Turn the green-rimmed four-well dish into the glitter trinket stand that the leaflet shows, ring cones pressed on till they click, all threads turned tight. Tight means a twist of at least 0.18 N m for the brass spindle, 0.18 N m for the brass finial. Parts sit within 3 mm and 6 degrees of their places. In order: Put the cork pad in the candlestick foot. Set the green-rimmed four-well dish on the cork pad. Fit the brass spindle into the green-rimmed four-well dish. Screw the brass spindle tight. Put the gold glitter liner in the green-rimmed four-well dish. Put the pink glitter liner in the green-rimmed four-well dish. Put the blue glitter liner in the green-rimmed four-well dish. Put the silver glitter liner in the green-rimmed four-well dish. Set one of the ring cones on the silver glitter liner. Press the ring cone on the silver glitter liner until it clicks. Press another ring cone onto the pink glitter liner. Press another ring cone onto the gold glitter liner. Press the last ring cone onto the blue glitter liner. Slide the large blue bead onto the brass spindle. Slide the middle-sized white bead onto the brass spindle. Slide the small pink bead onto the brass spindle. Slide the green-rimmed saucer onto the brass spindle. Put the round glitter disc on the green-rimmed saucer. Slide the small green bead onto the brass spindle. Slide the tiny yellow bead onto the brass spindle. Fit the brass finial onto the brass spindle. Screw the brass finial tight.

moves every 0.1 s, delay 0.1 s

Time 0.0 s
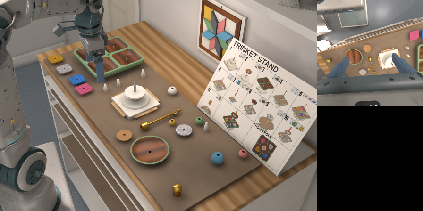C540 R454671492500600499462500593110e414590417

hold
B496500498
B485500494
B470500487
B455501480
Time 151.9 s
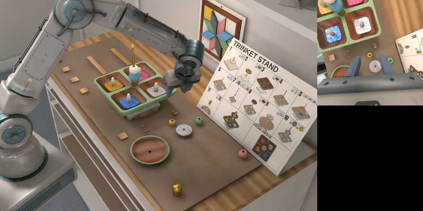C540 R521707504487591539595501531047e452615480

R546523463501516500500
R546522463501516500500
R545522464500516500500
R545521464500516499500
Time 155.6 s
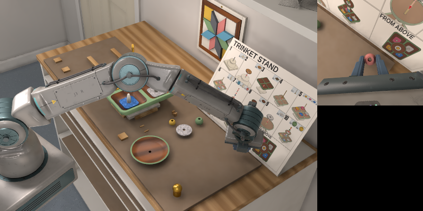C540 R569733471511591540597500475028e482649465

R459459525500486501500
R458461525500485501500
R457462526500485501500
R456463526500485501500
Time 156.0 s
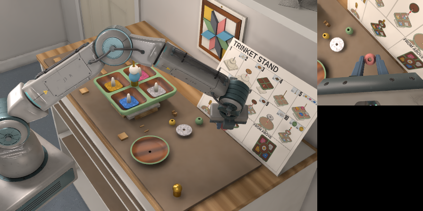C540 R554717481503591542600500493028e471632471

R455464527500485501500
R454465527500485500500
R454466528500486500500
R454467528499486501500
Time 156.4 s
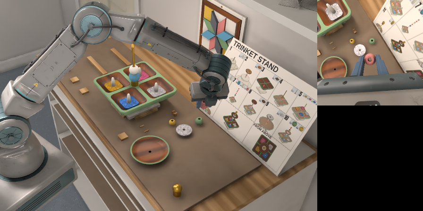C540 R536703491495591542599500514028e458618475

R454468529499485501500
R455469530500485501500
R454470530500486501500
R454472531500486501500
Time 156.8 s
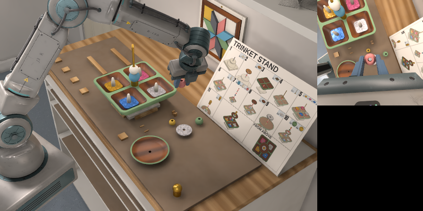C540 R518690503486591539594500533028e443607476

R454473533500485500500
R455474534500485500500
R456476535500486500500
R457478538500486501500
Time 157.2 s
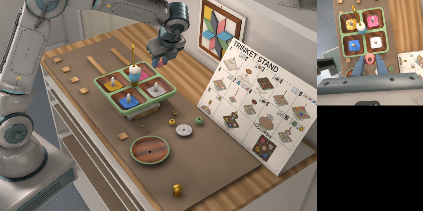C540 R500679516479591535586500551028e431600476

R459482540500486501500
R464487541500487500500
R473495535501489500500
R483502526501492501500
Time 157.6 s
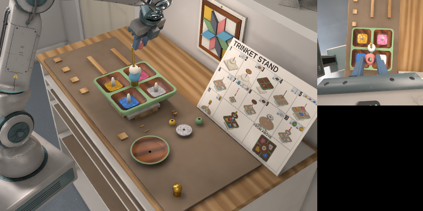C540 R484672532472591530575501566028e423598477

R493505515500496501500
R498504506e499502507
R499501501
hold
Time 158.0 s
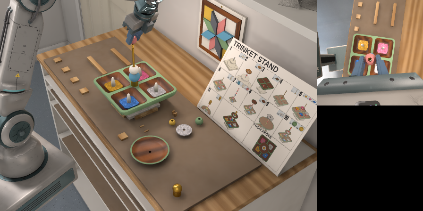C540 R480673540469591528570501572028e423599480

hold
hold
hold
R501501499501500500500
R501503499
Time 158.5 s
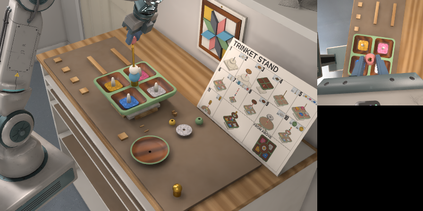C540 R480673539469591529570501572028e423599481

R501505499
R500509500500500499500
R500515500
R500522500
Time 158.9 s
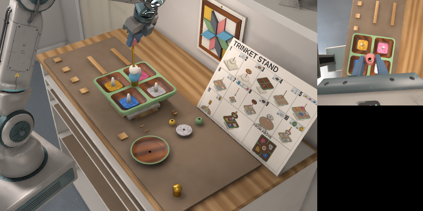C540 R480675539470591529570500572028e423599481

R500532500
R500539500
R500539500
R500533499500500500500
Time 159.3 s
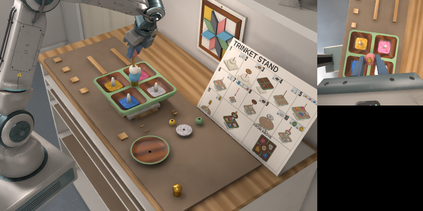C540 R480689539470591529570500572028e425601483

R500523499
R501515500
R500507500
hold
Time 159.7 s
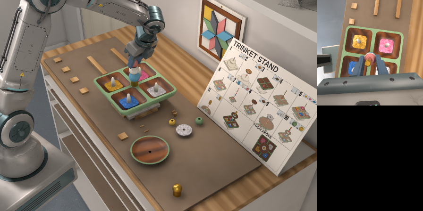C540 R480697539470591529570500572028e428603486

hold
R500501500500500500513
hold
hold
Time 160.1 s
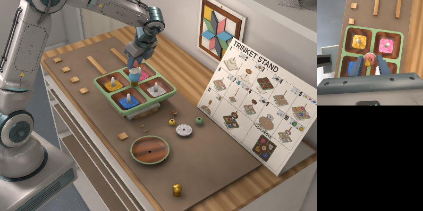C540 R480698539470591530570500572041e428603486

hold
R502494498
R505486496499500500500
R510481488496498501500
R516482478492496501500
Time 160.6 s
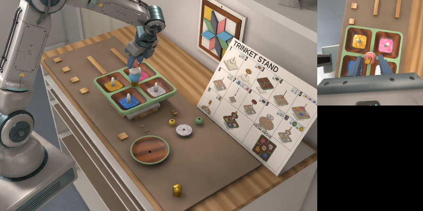C540 R481695538470591529570500572041e428603485

R523492468487494502500
R527504459484493502500
R526520456482492503500
R523531458481491502500
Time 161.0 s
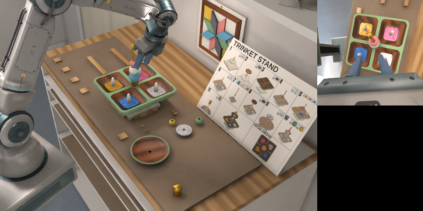C540 R488692527466593513564513576041e433605487

R520540463481491502479
R518543467481491501500
R519544468481492501500
R521543468481492500500
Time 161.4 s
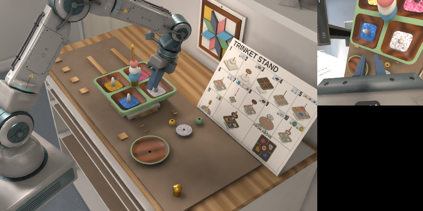C540 R497706511463592485554535577020e443615494

R522540469482492500500
R521536469483492500500
R516529473486493499500
R508521480490495499500
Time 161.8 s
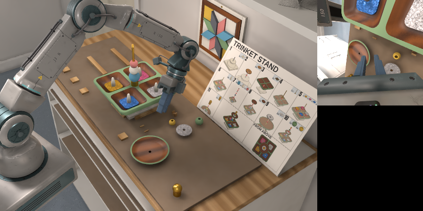C540 R505722498465584458545554571020e451629503

R502512489494497499500
R500505495
R500501499
hold
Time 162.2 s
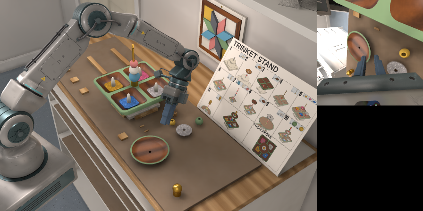C540 R507728493468579448542561567020e453634506

hold
R497506496
R494513492
R491520487
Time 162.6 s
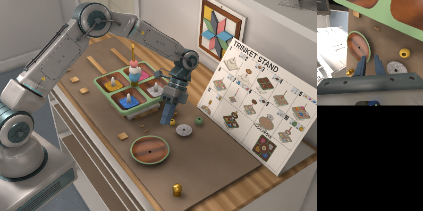C540 R507728492468580449543561567020e453634506

R490522485
R491521486
R493516489
R496511493
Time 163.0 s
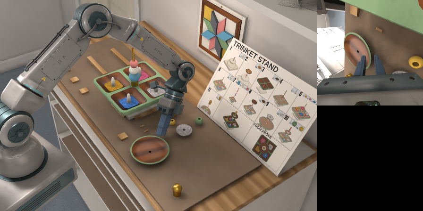C540 R503736487468580449543561567020e454635506

R497507495
hold
R499501499
hold
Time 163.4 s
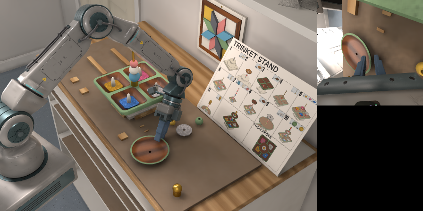C540 R502740485468580449543561567020e454635506

R500501500500500500480
hold
hold
hold
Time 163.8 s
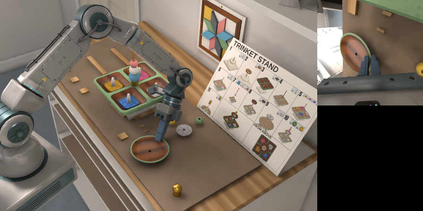C540 R502740485468580449542561567005e454635506

R500496500
R500487500
R500475501500497500500
R500463502499492501500
